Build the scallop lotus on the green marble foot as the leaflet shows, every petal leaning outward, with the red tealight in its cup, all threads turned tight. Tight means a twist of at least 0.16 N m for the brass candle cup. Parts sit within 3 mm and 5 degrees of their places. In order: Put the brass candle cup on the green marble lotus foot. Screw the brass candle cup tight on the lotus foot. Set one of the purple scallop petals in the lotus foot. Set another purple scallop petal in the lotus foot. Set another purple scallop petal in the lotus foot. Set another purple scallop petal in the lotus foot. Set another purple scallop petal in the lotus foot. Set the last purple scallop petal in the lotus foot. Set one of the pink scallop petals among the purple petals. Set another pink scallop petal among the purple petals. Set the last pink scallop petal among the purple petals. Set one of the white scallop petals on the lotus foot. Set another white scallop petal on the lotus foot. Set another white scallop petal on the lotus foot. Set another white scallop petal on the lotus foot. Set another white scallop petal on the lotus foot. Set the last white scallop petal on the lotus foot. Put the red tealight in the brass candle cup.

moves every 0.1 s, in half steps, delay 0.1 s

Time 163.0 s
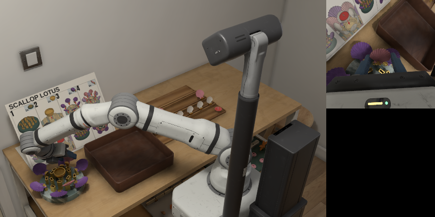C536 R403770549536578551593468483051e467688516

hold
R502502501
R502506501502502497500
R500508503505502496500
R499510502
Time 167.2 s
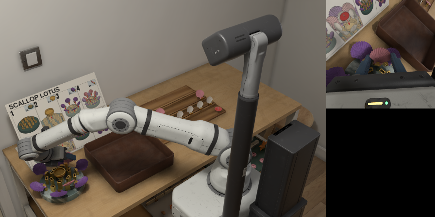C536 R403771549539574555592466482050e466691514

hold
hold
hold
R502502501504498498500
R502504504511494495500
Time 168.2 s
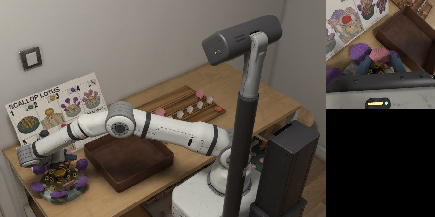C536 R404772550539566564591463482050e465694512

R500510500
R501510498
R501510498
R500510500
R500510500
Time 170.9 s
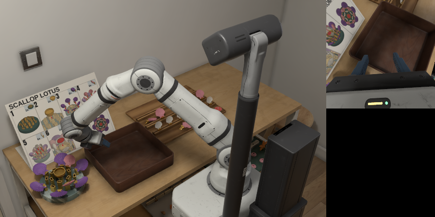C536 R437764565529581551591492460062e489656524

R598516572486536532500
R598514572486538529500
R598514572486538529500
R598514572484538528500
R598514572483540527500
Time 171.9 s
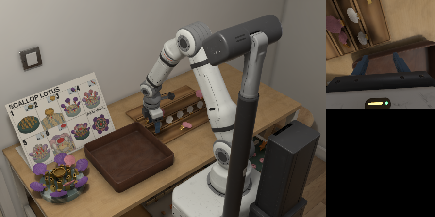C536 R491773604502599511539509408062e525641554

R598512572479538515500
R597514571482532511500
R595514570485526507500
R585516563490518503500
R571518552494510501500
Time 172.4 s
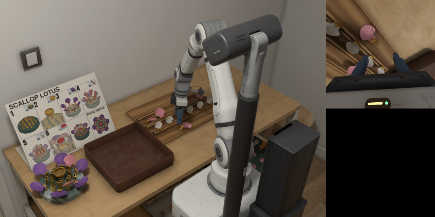C536 R518776623490599494507495400062e541646571

R546520536
R523520519500500500500
R510514507
hold
hold
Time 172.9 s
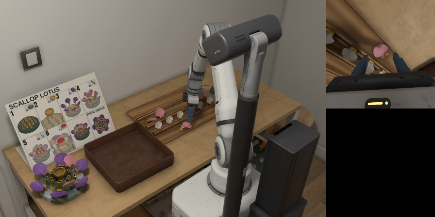C536 R529781632489599492502492400062e547651579

hold
hold
hold
R494484495500498500480
R487472491501492498500
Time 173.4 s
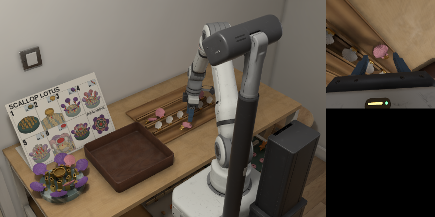C536 R529781631489599492503492400062e546651578

R476478482508464496500
R467492478515436493500
R465504480514428491500
R471510481512436491500
R481518486508454493500
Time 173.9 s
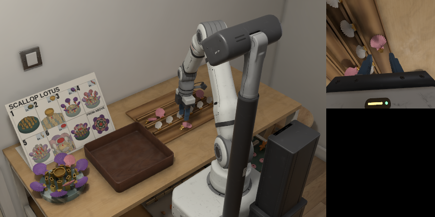C536 R521778627497600498546499411042e541647572

R487520491504474495500
R494514495501490498500
hold
hold
hold
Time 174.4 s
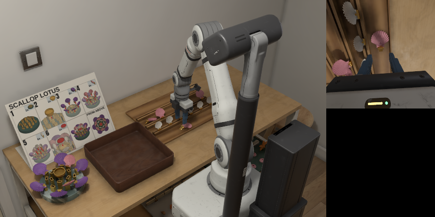C536 R519781625500600501560500420042e538648572

R503516500500500500485
R503532500
R503542500
R500542500
R500534500
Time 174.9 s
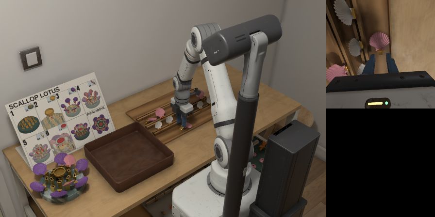C536 R519788625500600500560500420027e537651576

R500524500
R500512500
R500504500
hold
R500500500501500498481
hold
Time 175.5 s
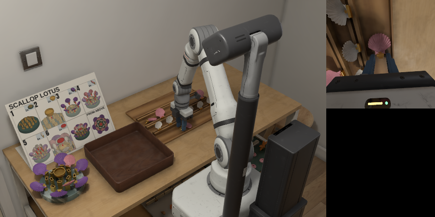C536 R519793625500600501560500420027e535655579

R501500498
hold
hold
R500500500
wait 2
R500486500
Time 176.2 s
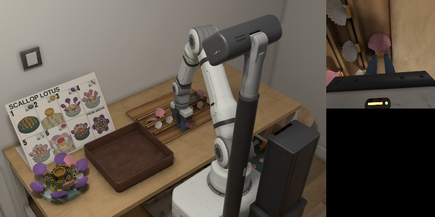C536 R519793625501600501560500420017e535655579

R499468502
R495442506
R490424517
R475422541
R460436568501496498500
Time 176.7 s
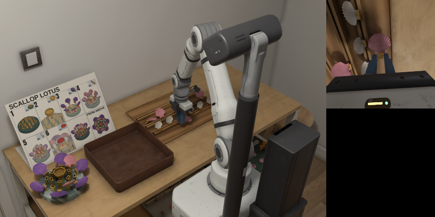C536 R518781627501600501560500420017e537649573

R450476585
R450516585501496498500
R462546562
R478558536503498500500
R491550516
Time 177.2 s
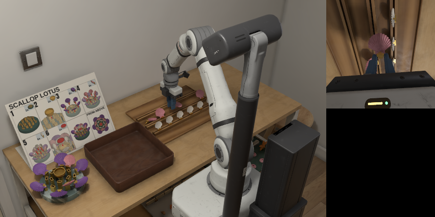C536 R507778646502600501563499422017e532658581

R496536505
R500524500
R501518498
hold
hold
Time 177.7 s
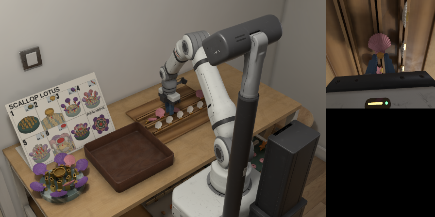C536 R506787648502600503563501422017e529664585

R500500500
hold
R500500500500500500510
R500498500500500500507
hold
hold
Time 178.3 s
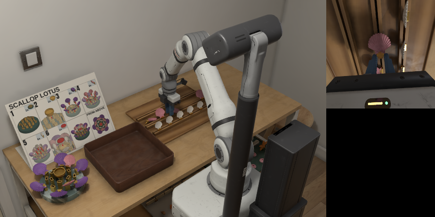C536 R506788648502600503563500422017e529664585

hold
hold
R500498500
R500488500
R502472501
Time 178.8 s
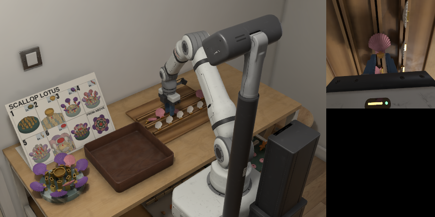C536 R506787648502600503563500422024e529664585

R506452505496500505500
R515442511491500513500
R527454520473500530500
R537476527460502545540
R538498533459502549540
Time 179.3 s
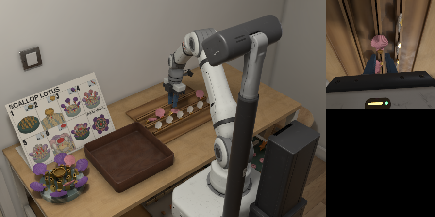C536 R510776651487599490563500422024e536661585

R531510528466500542540
R521516518481500526538
R513518509492500511500
R506512502
hold
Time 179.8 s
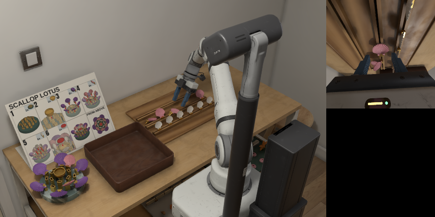C536 R516779656463588470563500422059e548674598

hold
hold
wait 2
R494514495498502503494
R487528491496502505500
R483536485496500505500
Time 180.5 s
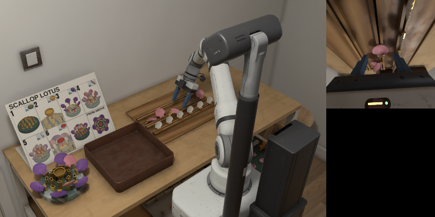C536 R516780656462587470562500422065e548675599

R483534485
R487528488500500503500
R490520493
R495512496
hold
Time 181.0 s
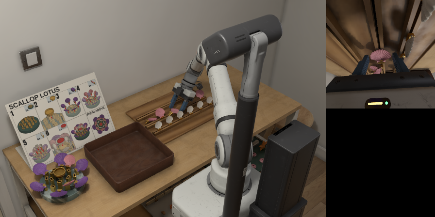C536 R512788653459586469562501422059e546679600

hold
R501500498500500500482
hold
hold
hold
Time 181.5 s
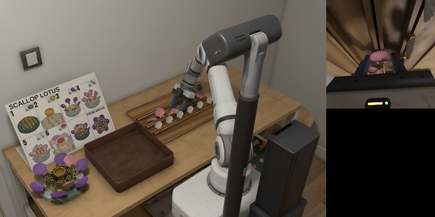C536 R512789653459586469562501422052e546679600

hold
hold
R498482499
R495462496
R483438480500498500500
R464424458502494501500
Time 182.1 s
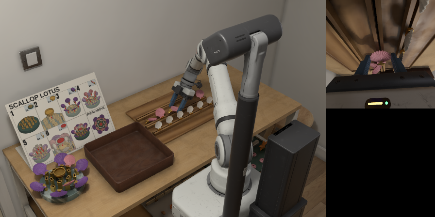C536 R511784652459586469562501422051e546677599

R441428435506484505500
R426442418511472508500
R420458409516458512500
R418468405520444517500
R415476403525430523500
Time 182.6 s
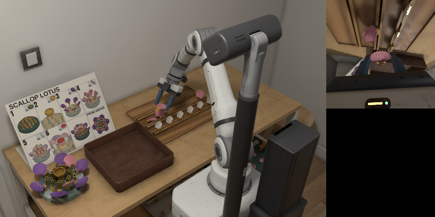C536 R493768632461587468580514441051e538659585

R414482405528420526500
R415486403528418526500
R416488401527418527500
R416488401526418529500
R415488403526416529500
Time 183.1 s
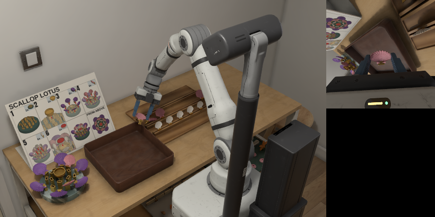C536 R470764606466587464590541515051e526651570

R415488403525416531500
R415488403523418529500
R415488403522418531500
R413488402521416533500
R415490403520416534500
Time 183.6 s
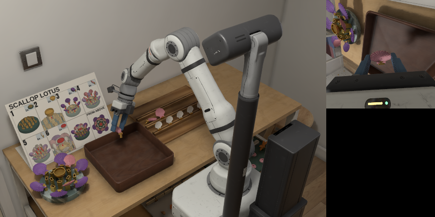C536 R446761579472587460537548580051e514648557

R414490404520418534500
R414488405520418534500
R415488403517418535500
R415492403516418536500
R415494403516418536500
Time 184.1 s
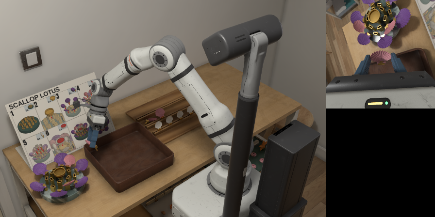C536 R423758553478587457456531584051e502650545

R413496402514424532500
R413502402510432530500
R414512405507448525500
R417522410506462519500
R433538426503478512500
